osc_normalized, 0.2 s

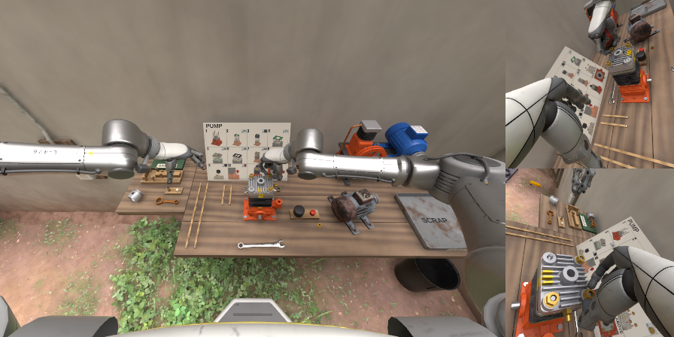R 587 -69 218, -2 -1 -100, 59 81 -2, 9, tips 17 33 121, 19 70 123, 7 49 68, -12 47 60. L 548 234 280, 0 0 -100, -62 79 0, 104, tips 9 10 133, 25 -111 135, 7 -113 136, -11 -113 132. Base. Head 0 49. Camera 134 0 781, 66 0 -75, 0 -100 0

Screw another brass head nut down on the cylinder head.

[0.012, 0.003, -0.001, 0.004, -0.001, 0.537, 0.82, 0.000, 0.000, 0.000, -0.006, 0.003, -0.002, 0.000, -0.009, 0.035, 0.006, -0.019, 0.044, 0.002, 0.001, -0.001, 0.000, 0.000, 0.000, -0.99, 0.000, 0.000, 0.000, 0.000, 0.000, 0.000, 0.000, 0.000, 0.000, 0.000, 0.000, 0.000, 0.000, 0.000, 0.000, 0.000, 0.000]
